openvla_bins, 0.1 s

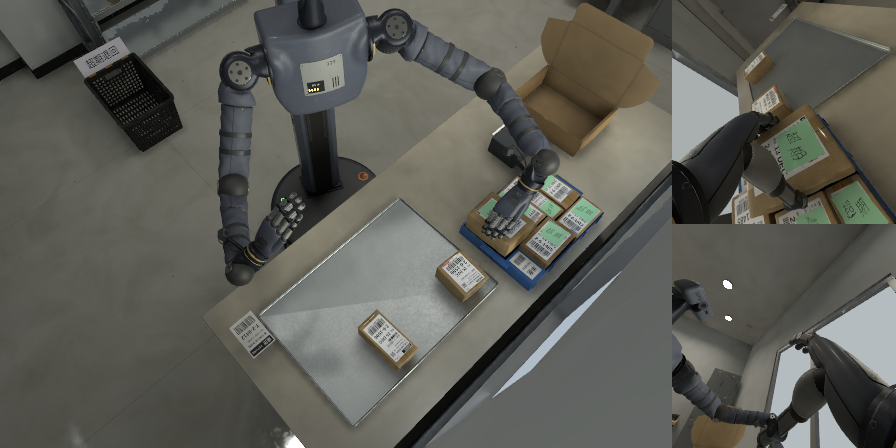R -99 -40 1233, 75 -59 30, 11 -35 -93, 96, tips 15 -28 114, 21 121 115, 4 121 115, -13 122 112, -28 116 93. L 486 -17 1478, 9 47 88, 74 -62 26, 96, tips 15 15 121, 21 -110 121, 4 -110 123, -12 -109 120, -28 -103 103. Base. Camera 1426, -4 -47 -88

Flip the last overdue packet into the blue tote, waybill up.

128 128 128 128 128 128 255 128 128 128 128 128 128 128 128 128 128 128 128 128 128 128 129 131 133 130 126 129 252 128 128 128 128 128 128 128 128 128 128 128 128 128 128 128 128 128 128
